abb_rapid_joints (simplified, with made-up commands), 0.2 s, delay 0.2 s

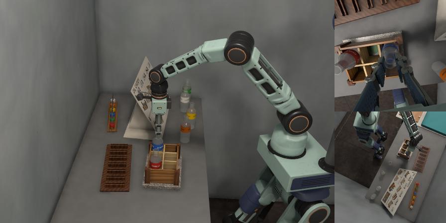R joints 9 38 -27 92 20 55 -33, 498 -251 167, -1 0 -100, -16 -99 0, 23. Torso joints 380. Base. Camera 805 1112 1110, -21 -83 -51, -97 22 4
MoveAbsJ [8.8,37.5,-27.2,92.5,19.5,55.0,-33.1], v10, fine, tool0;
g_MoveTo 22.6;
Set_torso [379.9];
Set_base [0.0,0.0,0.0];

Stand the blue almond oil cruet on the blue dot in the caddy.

MoveAbsJ [9.0,38.1,-26.8,92.7,19.8,54.1,-33.2], v20, fine, tool0;
g_MoveTo 0.4;
